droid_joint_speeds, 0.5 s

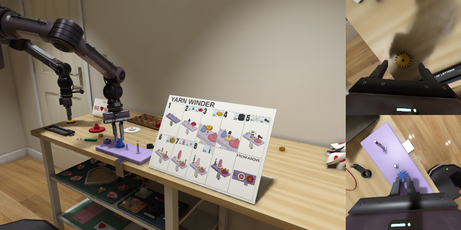R joints 64 72 -98 84 -65 -15 42, 368 -505 64, -11 -21 -97, -87 49 0, 15. L joints 80 10 -123 69 -55 2 118, 499 67 44, 0 0 -100, -57 -82 0, 84. Torso joints 852. Base. Camera -365 -1321 482, 78 56 -28, 58 -82 -2

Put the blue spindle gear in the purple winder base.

[0.07, 0.10, 0.06, 0.14, -0.13, -0.02, 0.04, 0.92, 0.00, 0.01, 0.00, 0.02, 0.00, -0.01, 0.00, 0.24, 0.000, 0.000, 0.000, 0.000]
